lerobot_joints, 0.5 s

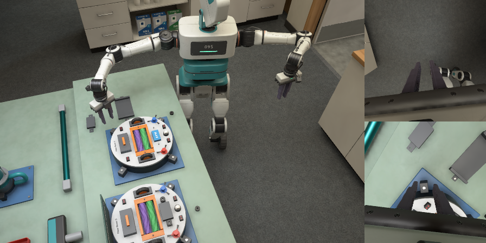R joints 74 75 -65 71 -97 98 -51, 439 -584 130, 0 0 -100, -71 70 0, 43. L joints 112 78 -96 110 100 -103 52, 382 399 208, 0 0 -100, 32 -95 0, 25. Torso joints 363. Base. Camera 1573 -201 1440, -64 2 -77, 4 100 -1
{"right_j1.pos": 74.0, "right_j2.pos": 75.4, "right_j3.pos": -64.7, "right_j4.pos": 71.3, "right_j5.pos": -96.8, "right_j6.pos": 97.9, "right_j7.pos": -50.7, "right_grip.pos": 34, "left_j1.pos": 111.7, "left_j2.pos": 78.4, "left_j3.pos": -95.9, "left_j4.pos": 110.3, "left_j5.pos": 99.7, "left_j6.pos": -102.9, "left_j7.pos": 51.7, "left_grip.pos": 20, "t1.pos": 363.4, "forward.pos": 0.0, "left.pos": 0.0, "turn_left.pos": 0.0}

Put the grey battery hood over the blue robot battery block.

{"right_j1.pos": 66.3, "right_j2.pos": 81.3, "right_j3.pos": -66.5, "right_j4.pos": 57.6, "right_j5.pos": -93.1, "right_j6.pos": 88.0, "right_j7.pos": -112.6, "right_grip.pos": 75, "left_j1.pos": 111.8, "left_j2.pos": 78.3, "left_j3.pos": -95.9, "left_j4.pos": 110.3, "left_j5.pos": 99.6, "left_j6.pos": -102.9, "left_j7.pos": 51.8, "left_grip.pos": 20, "t1.pos": 363.4, "forward.pos": 0.0, "left.pos": 0.0, "turn_left.pos": 0.0}
